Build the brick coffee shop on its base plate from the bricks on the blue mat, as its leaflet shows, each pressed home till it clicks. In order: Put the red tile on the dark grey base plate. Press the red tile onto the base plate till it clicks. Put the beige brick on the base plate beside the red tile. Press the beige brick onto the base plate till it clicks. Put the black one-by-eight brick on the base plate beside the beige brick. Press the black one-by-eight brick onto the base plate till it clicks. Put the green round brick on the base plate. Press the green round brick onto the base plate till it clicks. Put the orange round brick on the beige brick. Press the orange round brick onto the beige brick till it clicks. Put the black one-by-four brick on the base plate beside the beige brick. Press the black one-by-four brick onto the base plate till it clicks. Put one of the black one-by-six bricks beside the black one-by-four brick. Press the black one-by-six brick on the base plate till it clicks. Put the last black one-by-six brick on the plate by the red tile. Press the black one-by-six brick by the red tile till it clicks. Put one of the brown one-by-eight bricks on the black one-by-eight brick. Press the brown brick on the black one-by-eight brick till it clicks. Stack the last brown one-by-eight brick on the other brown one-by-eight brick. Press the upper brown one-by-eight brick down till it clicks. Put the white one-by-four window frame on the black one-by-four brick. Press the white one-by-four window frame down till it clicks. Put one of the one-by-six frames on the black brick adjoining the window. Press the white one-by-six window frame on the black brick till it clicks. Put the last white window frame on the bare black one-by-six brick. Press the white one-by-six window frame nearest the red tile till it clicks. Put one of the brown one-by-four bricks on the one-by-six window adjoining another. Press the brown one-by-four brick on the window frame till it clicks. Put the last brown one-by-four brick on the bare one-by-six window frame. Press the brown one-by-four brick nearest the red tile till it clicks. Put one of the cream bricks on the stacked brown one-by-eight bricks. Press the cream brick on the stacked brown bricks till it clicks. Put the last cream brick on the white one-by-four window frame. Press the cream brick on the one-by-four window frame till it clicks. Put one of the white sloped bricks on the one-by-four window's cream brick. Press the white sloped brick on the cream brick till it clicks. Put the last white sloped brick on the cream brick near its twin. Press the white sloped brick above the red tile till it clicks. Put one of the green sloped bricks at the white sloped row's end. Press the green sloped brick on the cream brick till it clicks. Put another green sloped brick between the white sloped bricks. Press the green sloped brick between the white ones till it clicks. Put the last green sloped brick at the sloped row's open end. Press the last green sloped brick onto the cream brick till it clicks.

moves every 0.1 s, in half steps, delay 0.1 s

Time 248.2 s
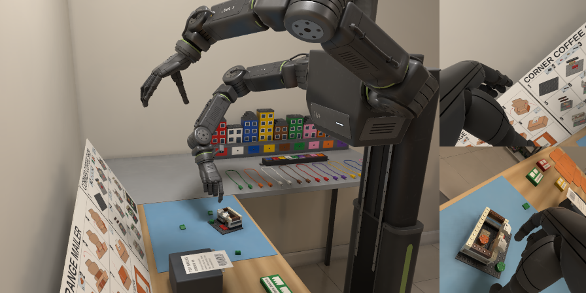C516 R503627544504600503537502407037t512505597i513573598m505536562r492534555l482533550e525539611 L473535479500600500596500528081t513510603i518411604m503410605r489410602l476412586e550484431

R480560535496518506500t501511497i501490498
R491544515t501507499i501495500
R498524505499504503500i500495500
hold
Ri500498500
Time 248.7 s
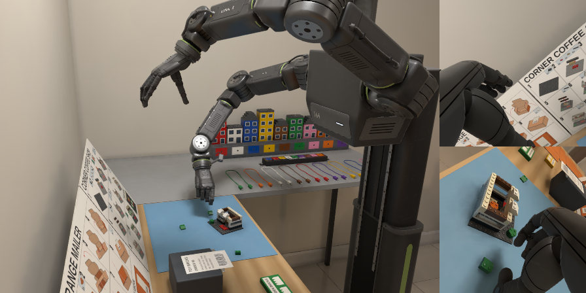C516 R498636551500600500524500403018t514518591i514561592m505536562r492534555l482533550e528544613 L473535479500600500596500528081t513510603i518411604m503410605r489410602l476412586e550484431

Rt500501500
hold
R506516499t500502499i501496499m500500499
R513548501t500501500i500499500m499500500e490524481
R516566502m499500500
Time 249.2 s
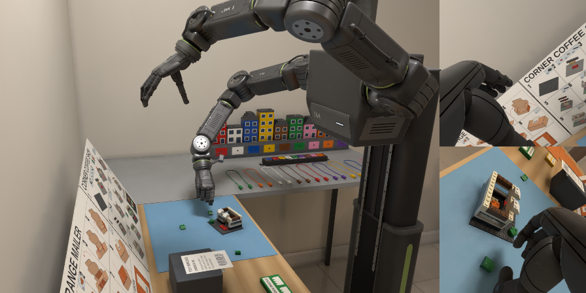C516 R498637551500600500523500403016t514519591i514558592m505536562r492534555l482533550e528544613 L473535479500600500596500528081t513510603i518411604m503410605r489410602l476412586e550484431

R512560503i500502500m500500501
R507538501i500501500
R504518498
R504506498
hold
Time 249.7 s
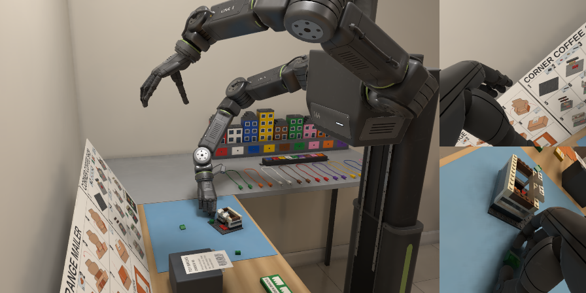C516 R500648552500600500523500403015t514520591i514558591m505536563r492534555l482533550e527550609 L473535479500600500596500528081t513510603i518411604m503410605r489410602l476412586e550484431

hold
Rt500503500i500497500
Rt500505499i500495500
hold
Ri501495500
Ri501495500
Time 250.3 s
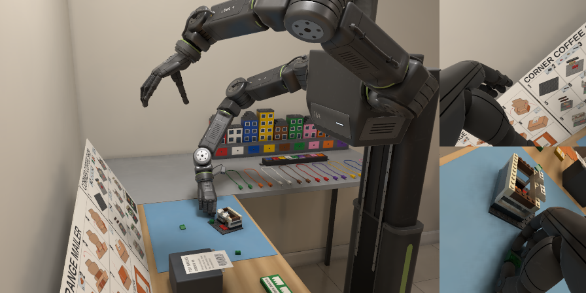C516 R500648552500600500523500403009t514524590i515554591m505536563r492534555l482533550e527550609 L473535479500600500596500528081t513510603i518411604m503410605r489410602l476412586e550484431

Rt500501500i500495500
R502498499t500502500i500495500
Rt500499500i500499500
Rt501502499i501497498m500500498r500500499l500500499
Rt501503499m500500497r500500497l501500498
